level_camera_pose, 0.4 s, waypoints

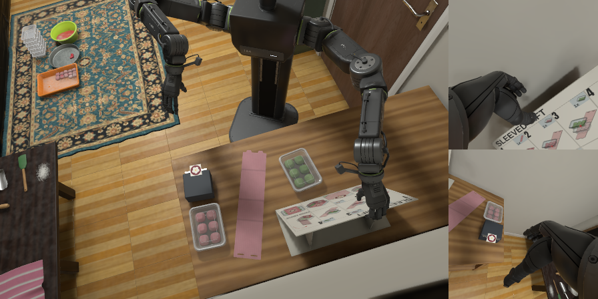R -246 870 611, 0 100 0, -32 0 -95, 81, tips 13 -10 103, 18 89 104, 3 90 105, -11 90 102, -24 88 86. L 341 910 215, 3 99 -10, -28 10 95, 44, tips 13 -11 105, 18 -67 105, 3 -68 105, -10 -68 102, -23 -70 92. Base. Camera 2049, -9 90 42, 100 9 0
R439717403500600500468500405081t500500500i500500500m500500500r500500500l500500500 L585727304503599490472510595044t500500500i500500500m500500500r500500500l500500500 B500500500

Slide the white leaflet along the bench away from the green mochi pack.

L584749302503599490473510596044t500500499l499501500
